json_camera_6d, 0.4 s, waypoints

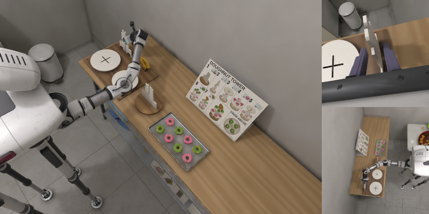R -239 -473 1607, -54 -16 83, 76 -52 39, 32. Base. Camera 1247, 6 -54 -84
{"arm": {"position": [-0.239, -0.473, 1.607], "rotation": [-0.371, -0.839, -0.399, 0.758, -0.521, 0.392], "gripper": 0.032}, "base": [0.000, 0.000, 0.000]}

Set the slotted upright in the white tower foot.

{"arm": {"position": [-0.239, -0.474, 1.607], "rotation": [-0.370, -0.839, -0.399, 0.758, -0.521, 0.392], "gripper": 0.000}, "base": [0.000, 0.000, 0.000]}
